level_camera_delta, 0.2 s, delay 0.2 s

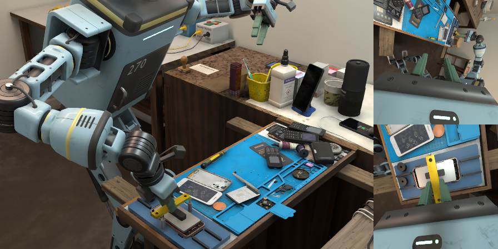R -46 695 879, 29 91 29, 70 1 -72, 19. L 238 446 1450, -29 69 -66, -47 -70 -53, 41. Base. Camera 1535, 0 47 88, 100 0 0

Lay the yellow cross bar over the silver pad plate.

R513507513500499500494 L500500500 B500500500
